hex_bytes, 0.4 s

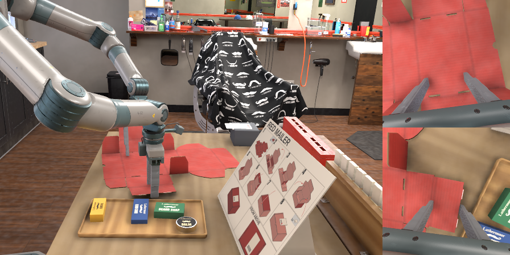R -107 574 1135, -2 100 8, 25 8 -97, 70. L -183 576 1444, 7 96 -27, -97 0 -25, 95. Base. Camera 594, 1 31 95, 100 -3 0

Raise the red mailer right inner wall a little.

7FC716701ACD7F980773B80880180180080080040E8007FD7FC
